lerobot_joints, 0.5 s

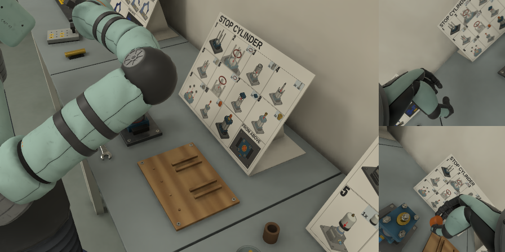R joints 131 39 -78 107 117 -110 133, 479 46 205, -1 -1 -100, 100 0 -1, 17, tips 13 22 104, 20 51 105, 5 52 105. L joints 100 112 -59 128 117 -87 74, 469 334 217, 0 0 -100, -100 -5 0, 13, tips 14 -21 91, 14 -57 91, 5 -36 62. Torso joints 126. Camera 221 -711 687, 36 68 -64, 88 -47 0
{"right_j1.pos": 131.3, "right_j2.pos": 38.9, "right_j3.pos": -77.7, "right_j4.pos": 107.4, "right_j5.pos": 116.9, "right_j6.pos": -110.5, "right_j7.pos": 133.1, "right_grip.pos": 22, "right_thumb_x.pos": 12.5, "right_thumb_y.pos": 21.8, "right_thumb_z.pos": 104.3, "right_index_x.pos": 20.3, "right_index_y.pos": 51.4, "right_index_z.pos": 105.4, "right_middle_x.pos": 5.0, "right_middle_y.pos": 52.3, "right_middle_z.pos": 105.4, "left_j1.pos": 100.3, "left_j2.pos": 112.0, "left_j3.pos": -58.6, "left_j4.pos": 127.8, "left_j5.pos": 117.0, "left_j6.pos": -86.7, "left_j7.pos": 74.3, "left_grip.pos": 16, "left_thumb_x.pos": 14.4, "left_thumb_y.pos": -21.0, "left_thumb_z.pos": 90.9, "left_index_x.pos": 14.5, "left_index_y.pos": -57.4, "left_index_z.pos": 91.4, "left_middle_x.pos": 5.2, "left_middle_y.pos": -36.3, "left_middle_z.pos": 62.4, "t1.pos": 125.9}

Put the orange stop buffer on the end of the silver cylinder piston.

{"right_j1.pos": 133.4, "right_j2.pos": 28.9, "right_j3.pos": -80.1, "right_j4.pos": 102.3, "right_j5.pos": 115.3, "right_j6.pos": -108.7, "right_j7.pos": 137.9, "right_grip.pos": 4, "right_thumb_x.pos": 13.6, "right_thumb_y.pos": 30.8, "right_thumb_z.pos": 102.3, "right_index_x.pos": 19.2, "right_index_y.pos": 46.6, "right_index_z.pos": 104.1, "right_middle_x.pos": 4.9, "right_middle_y.pos": 49.0, "right_middle_z.pos": 103.6, "left_j1.pos": 100.4, "left_j2.pos": 111.9, "left_j3.pos": -58.6, "left_j4.pos": 127.9, "left_j5.pos": 117.1, "left_j6.pos": -86.8, "left_j7.pos": 74.4, "left_grip.pos": 17, "left_thumb_x.pos": 14.4, "left_thumb_y.pos": -21.0, "left_thumb_z.pos": 90.8, "left_index_x.pos": 14.7, "left_index_y.pos": -57.3, "left_index_z.pos": 91.3, "left_middle_x.pos": 5.2, "left_middle_y.pos": -36.3, "left_middle_z.pos": 62.5, "t1.pos": 125.8}
